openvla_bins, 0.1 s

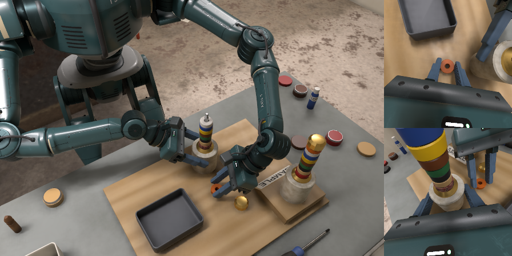R 30 66 895, 84 36 40, 0 74 -67, 71. L 67 157 859, -57 58 58, -9 -75 66, 32. Base. Camera 784, 0 -66 -75

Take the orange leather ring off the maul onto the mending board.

128 128 128 128 128 128 143 128 129 129 128 128 128 0 128 128 128
